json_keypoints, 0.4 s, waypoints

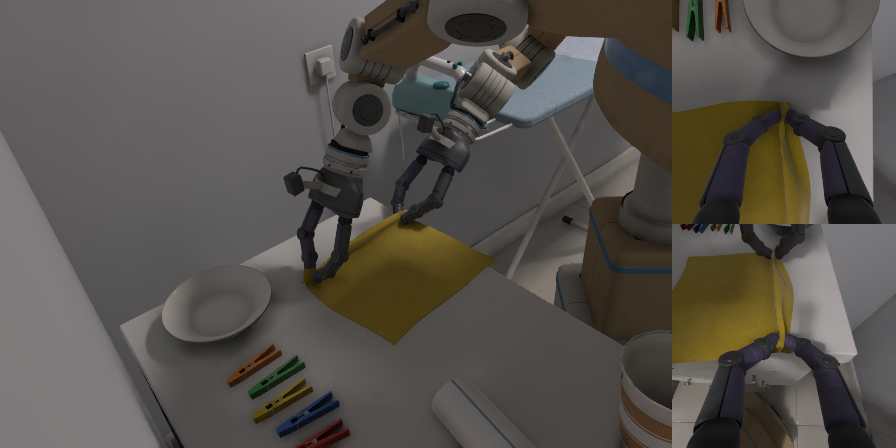R 419 99 964, 56 58 -59, 71 -71 -2, 0, tips 0 -13 148, 0 4 148. L 534 245 967, 33 36 -87, 75 -66 1, 0, tips 0 7 147, 0 -10 147. Camera 342 819 1452, 21 -80 -56, -98 -16 -13
{"right": {"points": [351.5, 29.2, 1034.8, 412.0, 105.7, 964.1, 426.3, 91.3, 963.8], "thumb": [0.0, -12.8, 147.8], "index": [0.0, 4.1, 147.7]}, "left": {"points": [494.5, 201.1, 1071.3, 541.8, 237.9, 966.8, 526.5, 251.4, 966.6], "thumb": [0.0, 7.4, 146.8], "index": [0.0, -9.6, 147.4]}}

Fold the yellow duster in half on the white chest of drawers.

{"right": {"points": [354.5, 28.0, 1041.5, 415.9, 102.7, 969.7, 430.2, 88.2, 969.7], "thumb": [0.0, -2.2, 144.4], "index": [0.0, -5.9, 143.3]}, "left": {"points": [496.6, 201.4, 1080.2, 543.2, 238.5, 975.5, 528.2, 251.7, 975.4], "thumb": [0.0, -0.5, 144.3], "index": [0.0, 0.8, 143.8]}}
